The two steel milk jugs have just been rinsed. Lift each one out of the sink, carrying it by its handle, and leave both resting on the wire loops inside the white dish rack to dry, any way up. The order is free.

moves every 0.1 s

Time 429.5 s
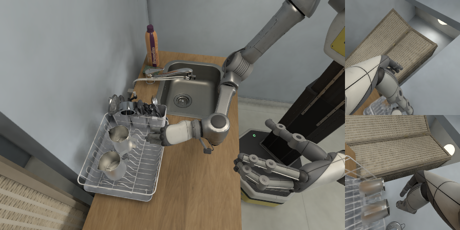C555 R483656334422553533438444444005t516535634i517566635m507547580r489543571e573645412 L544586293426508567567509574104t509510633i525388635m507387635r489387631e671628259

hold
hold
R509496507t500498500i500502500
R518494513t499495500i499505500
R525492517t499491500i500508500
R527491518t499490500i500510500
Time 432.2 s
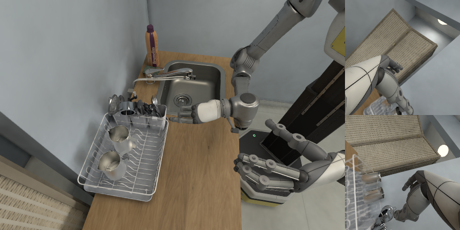C555 R509649350422553533438444444042t512511634i516591635m507547580r489543571e586653430 L544586293426508567567509574104t509510633i525388635m507387635r489387631e671628259

done
